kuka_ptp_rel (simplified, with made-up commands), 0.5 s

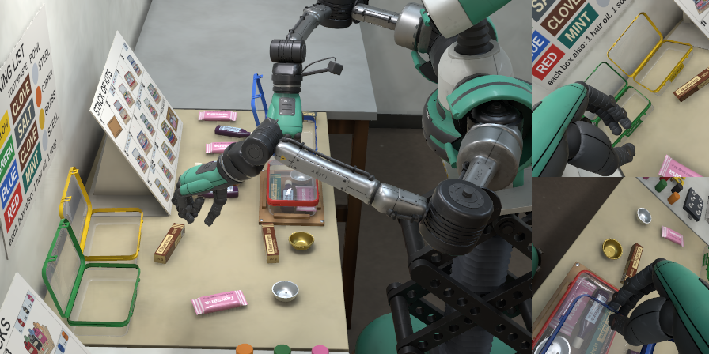R joints 105 34 -89 108 101 -68 -15, 426 5 137, -1 -21 -98, 4 98 -21, 0, tips 15 40 124, 23 53 125, 6 53 124, -10 42 56, -22 42 51. L joints 95 71 -71 94 87 -61 4, 599 342 203, 8 -3 -100, -94 32 -9, 17, tips 15 -31 124, 24 -62 126, 6 -62 125, -10 -40 66, -21 -39 59. Torso joints 200. Base. Camera 488 1582 1075, 0 -84 -54, -100 0 1

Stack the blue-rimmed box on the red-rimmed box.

R: PTP_REL {A1 -1.61, A2 -9.76, A3 -1.52, A4 -5.40, A5 -4.16, A6 2.29, A7 4.93}
L: PTP_REL {A1 -0.16, A2 -0.03, A3 -0.11, A4 0.00, A5 -0.07, A6 0.17, A7 0.03}
L: GRIP(16.7)
SET_torso({t1 1.2})
